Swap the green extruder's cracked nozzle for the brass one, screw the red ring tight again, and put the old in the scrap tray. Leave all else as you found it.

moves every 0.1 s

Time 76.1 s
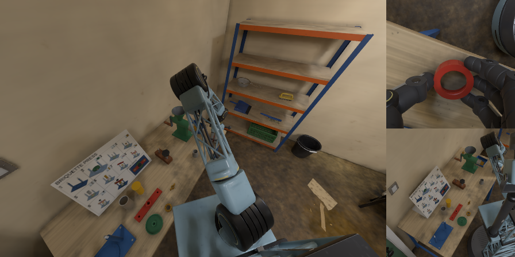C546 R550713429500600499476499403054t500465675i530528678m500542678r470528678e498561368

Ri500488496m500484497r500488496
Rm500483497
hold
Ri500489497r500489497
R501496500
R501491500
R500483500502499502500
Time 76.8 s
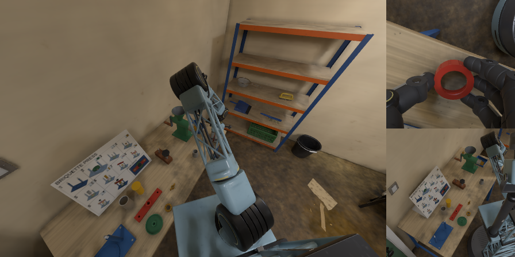C546 R550710428500600499476499403053t500466675i530527678m500542678r470527678e498560367

R499474499503496506500
R499472498505494509500
R500477497507492512500
R499484497509491514500
R499488497510491514500
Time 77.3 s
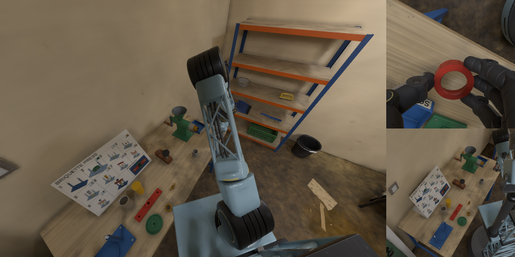C546 R549699428481598510489508401053t500466675i530527678m500542678r470527678e514545361

R498490496510491514500
R497492496510491514500
R498493496511491514500
R499495497512491513500
R498495496512492513500
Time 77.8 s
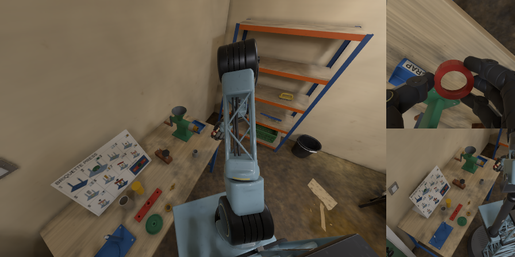C546 R548695426457587523501526404053t500466675i530527678m500542678r470527678e536539360

R497496496512492513500
R497497496513493513500
R497497496513493513500
R496497496514493512500
R496497495514493512500
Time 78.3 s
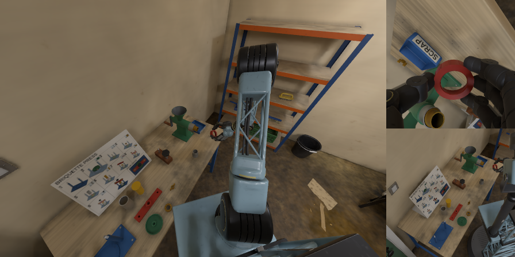C546 R545693425437569535505549413053t500466675i530527678m500542678r470527678e553541362

R495498495514494512500
R495497495514495512500
R492496493515496512500
R489493492515496513500
R484489488514498513500
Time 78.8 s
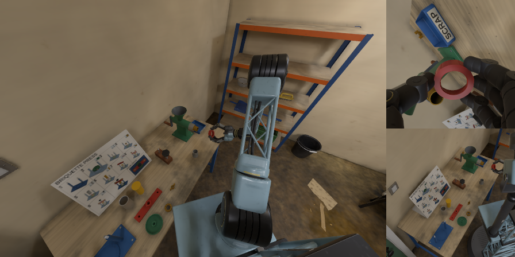C546 R541690422422544544499570429053t500466675i530527678m500542678r470527678e566549367

R477484484513500514500
R471481482513501514500e512512506
R471482485514500514500
R473486491514500513500
R473489496513501511500t500521494
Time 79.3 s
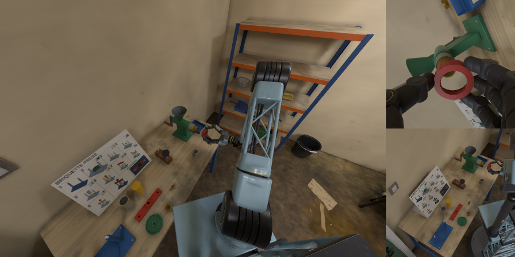C546 R527681415416513552480583448053t500466675i530527678m500542678r470527678e573556371

R473492502510501508500
R476495506506500505500
R484498506503499503500
R493499503
hold
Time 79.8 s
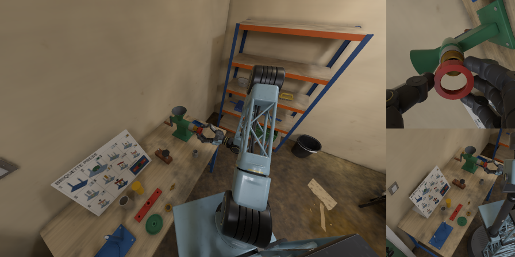C546 R518679417415503553475585455053t500466675i530527678m500542678r470527678e572561375

hold
R500500500
R499501501
R499501503
R498502505
R498502505
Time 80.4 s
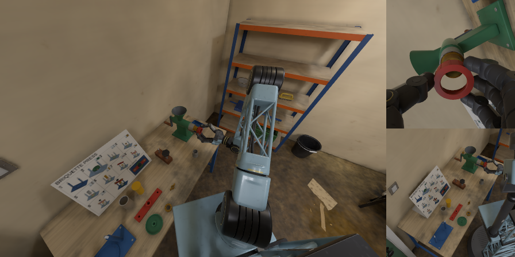C546 R518679418415503553475585454053t500466675i530527678m500542678r470527678e572562375

R498502505
R498502505
R497502505
R496501504
R496500504
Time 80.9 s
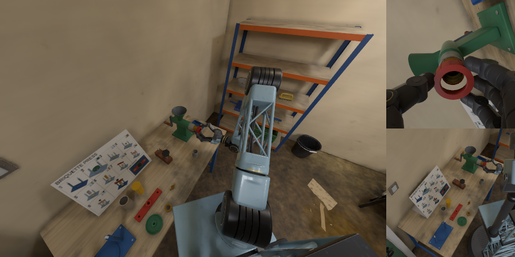C546 R516680421415503553475585454053t500466675i530527678m500542678r470527678e571563376

R496500503
R496500503
R495500503
R495500503
R495500502
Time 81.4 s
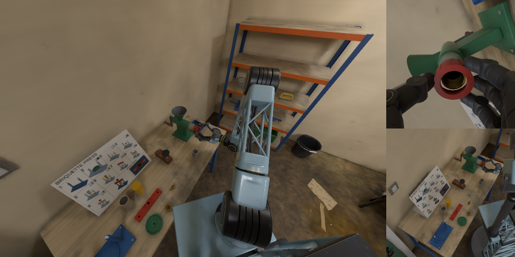C546 R514680423415503553475585454053t500466675i530527678m500542678r470527678e570563377

R496499502
R496499503
R495500503
R495500503
R495499503
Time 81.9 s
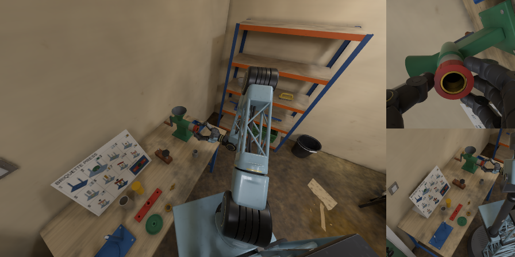C546 R512680424415503553475585454053t500466675i530527678m500542678r470527678e568563377

R496499503
R496500503
R495500503
R495500502
R495500502
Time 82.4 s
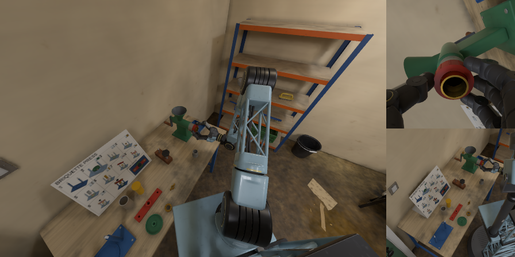C546 R509680426415503553475585455053t500466675i530527678m500542678r470527678e567564377

R497500502
hold
R500500500
hold
hold
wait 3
